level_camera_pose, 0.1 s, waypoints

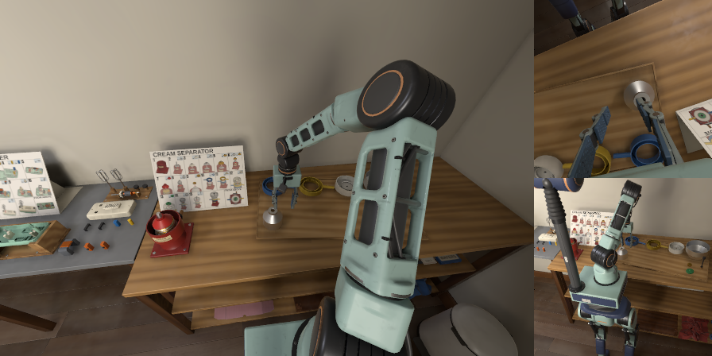R 71 612 520, 0 100 0, -100 0 -2, 58. Base. Camera 761, 0 67 74, 100 0 0
R518653380500600500400500498058 B500500500

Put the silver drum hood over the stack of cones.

R509654382500600500402500479058 B499500500
